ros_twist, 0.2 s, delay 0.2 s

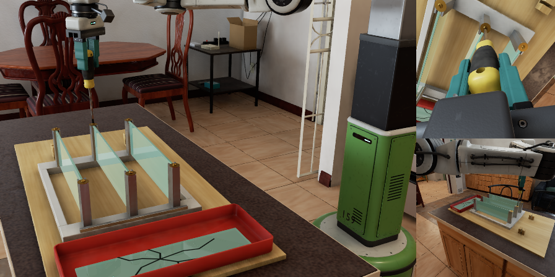R 871 -118 302, 1 -1 -100, -79 -61 0, 32. Base. Camera 1110 1123 551, -40 -85 -35, -90 43 1

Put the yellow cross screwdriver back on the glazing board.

twist: {linear: {x: -0.002, y: 0.002, z: 0.029}, angular: {x: 0.00, y: 0.00, z: 0.00}}
gripper: {position: 0.022}
cmd_vel: {linear: {x: 0.000, y: 0.000}, angular: {z: 0.00}}
